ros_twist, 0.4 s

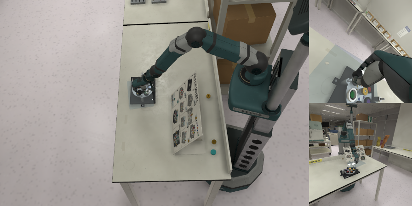R 678 115 1031, 0 0 -100, 99 17 0, 10, tips 16 29 124, 16 61 126, 7 45 62. Base. Camera 191 1030 2565, 21 -48 -85, -95 -31 -6

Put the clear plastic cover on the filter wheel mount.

twist: {linear: {x: 0.052, y: -0.198, z: -0.023}, angular: {x: 0.00, y: 0.01, z: -0.31}}
gripper: {position: 0.000}
thumb: {thumb_x: 0.000, thumb_y: 0.000, thumb_z: 0.000}
index: {index_x: 0.000, index_y: 0.000, index_z: 0.000}
middle: {middle_x: 0.000, middle_y: 0.000, middle_z: 0.000}
cmd_vel: {linear: {x: 0.000, y: 0.000}, angular: {z: 0.000}}
